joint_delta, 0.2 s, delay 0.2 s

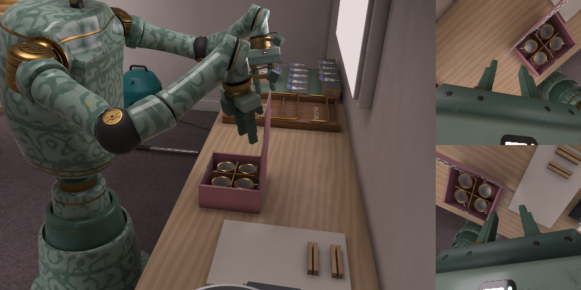R joints 82 33 -56 91 117 -125 -124, 573 -168 276, 18 17 -97, 62 -79 -3, 40. L joints 75 28 -43 88 113 -127 -145, 589 159 280, 21 -28 -94, -82 -57 -1, 40. Torso joints 292. Base. Camera 672 -1102 726, -16 88 -46, 98 18 0

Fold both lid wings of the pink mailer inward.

R451483575463462524265500 B500500500
